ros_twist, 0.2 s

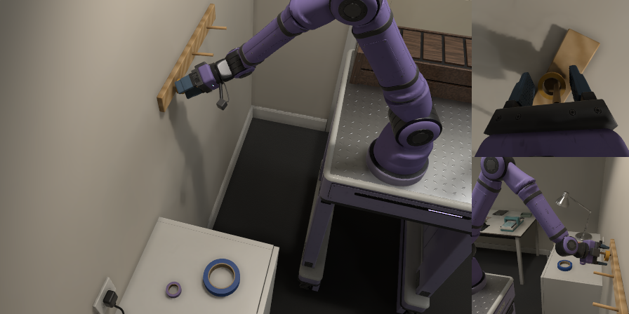R 307 -752 1179, 43 -82 -38, 59 -7 80, 61. Camera 1195 -326 2064, -60 -18 -78, -27 96 -1

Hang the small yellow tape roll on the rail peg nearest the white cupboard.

twist: {linear: {x: 0.000, y: 0.000, z: 0.000}, angular: {x: 0.01, y: 0.00, z: 0.00}}
gripper: {position: 0.069}
